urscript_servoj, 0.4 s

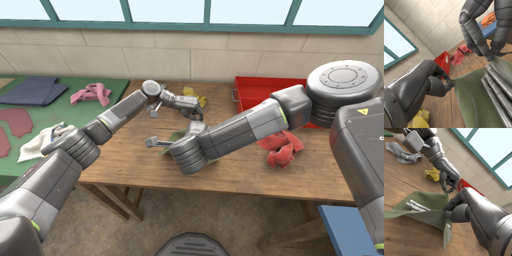R joints 99 7 -114 115 -141 94 -55, 440 25 918, 28 -2 -96, 95 -14 28, 0, tips 15 41 125, 21 50 126, 5 48 125, -12 47 122, -28 49 110. L joints 64 22 -60 59 119 -62 -75, 564 14 897, 1 -47 -88, -3 88 -47, 0, tips 13 -43 123, 16 -57 124, 7 -45 63, -10 -43 56, -22 -41 51. Torso joints 290. Base. Head 4 46. Camera 94 7 1378, 66 5 -75, 7 -100 0
servoj([1.7236, 0.1148, -1.9841, 2.0092, -2.4613, 1.6471, -0.9584]) # right
rq_move(255) # right
set_thumb([0.015, 0.041, 0.125]) # right
set_index([0.021, 0.050, 0.126]) # right
set_middle([0.005, 0.048, 0.125]) # right
set_ring([-0.012, 0.047, 0.122]) # right
set_little([-0.028, 0.049, 0.110]) # right
servoj([1.1123, 0.3871, -1.0465, 1.0300, 2.0759, -1.0848, -1.3029]) # left
rq_move(255) # left
set_thumb([0.013, -0.043, 0.123]) # left
set_index([0.016, -0.057, 0.124]) # left
set_middle([0.007, -0.045, 0.063]) # left
set_ring([-0.010, -0.043, 0.056]) # left
set_little([-0.022, -0.041, 0.051]) # left
set_torso([0.290])
set_base([0.000, 0.000, 0.0000])
set_head([0.0702, 0.8037])

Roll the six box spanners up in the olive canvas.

servoj([1.7087, 0.2349, -1.8827, 1.8920, -2.2433, 1.3974, -1.1733]) # right
set_thumb([0.018, 0.066, 0.114]) # right
set_index([0.019, 0.034, 0.119]) # right
set_middle([0.005, 0.041, 0.122]) # right
set_little([-0.028, 0.050, 0.110]) # right
servoj([1.0669, 0.3371, -0.9794, 0.8965, 2.1261, -1.0880, -1.4268]) # left
set_thumb([0.018, -0.065, 0.112]) # left
set_index([0.021, -0.034, 0.114]) # left
set_little([-0.021, -0.041, 0.051]) # left
set_base([0.000, 0.000, 0.0001])
set_head([0.0716, 0.8038])
